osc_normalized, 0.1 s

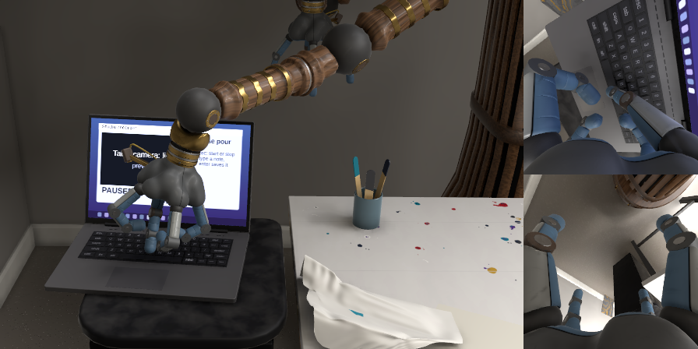R 494 53 175, 0 0 -100, 0 100 0, 195, tips 0 -110 179, 109 0 179, 0 109 179, -109 0 179. L 840 716 43, 34 12 -93, 34 -94 0, 15, tips 0 0 179, 35 0 132, 0 -34 132, -34 0 132. Camera 647 1859 737, -1 -90 -43, -100 1 1

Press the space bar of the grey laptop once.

[0.000, 0.000, 0.000, 0.000, 0.000, 0.000, -1.00, 0.000, 0.000, 0.000, 0.000, 0.000, 0.000, 0.000, 0.000, 0.000, 0.000, 0.000, 0.000, -0.003, 0.003, 0.000, 0.000, 0.000, 0.000, 0.84, 0.000, 0.000, 0.000, 0.000, 0.000, 0.000, 0.000, 0.000, 0.000, 0.000, 0.000, 0.000]
